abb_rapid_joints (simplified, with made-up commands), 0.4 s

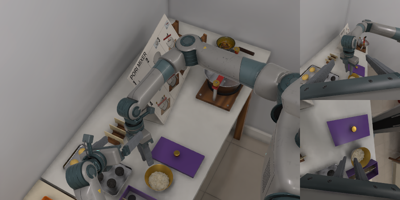R joints 81 31 -92 97 101 -79 14, 551 -76 94, -26 23 -94, -72 60 35, 30. L joints 65 26 -42 94 -74 81 -12, 610 -13 334, -14 -84 -52, -92 -8 39, 128. Torso joints 720. Base. Camera 287 627 1448, 19 -58 -79, -97 -24 -5
T_ROB_R: MoveAbsJ [81.3,30.5,-91.9,96.7,101.2,-78.9,13.8], v10, fine, tool0;
T_ROB_R: g_MoveTo 29.9;
T_ROB_L: MoveAbsJ [65.0,25.7,-42.3,93.9,-74.0,80.7,-11.8], v10, fine, tool0;
T_ROB_L: g_MoveTo 128.0;
Set_torso [719.7];
Set_base [0.0,0.0,0.0];

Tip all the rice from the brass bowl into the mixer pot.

T_ROB_R: MoveAbsJ [78.4,29.3,-93.0,97.4,98.3,-76.5,14.8], v100, fine, tool0;
Set_base [0.2,0.1,0.0];
